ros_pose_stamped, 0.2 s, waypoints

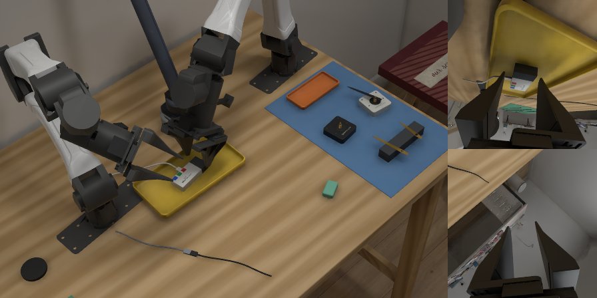R 237 -225 220, 79 43 -43, -12 80 58, 40. L 124 -70 32, 2 -51 -86, 100 9 -3, 54. Camera 854 -662 1071, -50 46 -74, 73 68 -7
right_pose: {position: {x: 0.2369, y: -0.2246, z: 0.2199}, orientation: {x: 0.086, y: 0.843, z: 0.302, w: 0.437}}
right_gripper: {position: 0.0398}
left_pose: {position: {x: 0.1241, y: -0.0699, z: 0.0320}, orientation: {x: 0.646, y: 0.716, z: -0.189, w: 0.186}}
left_gripper: {position: 0.0543}

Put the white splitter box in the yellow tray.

right_gripper: {position: 0.0394}
left_pose: {position: {x: 0.1261, y: -0.0639, z: 0.0731}, orientation: {x: 0.645, y: 0.714, z: -0.193, w: 0.192}}
left_gripper: {position: 0.0542}
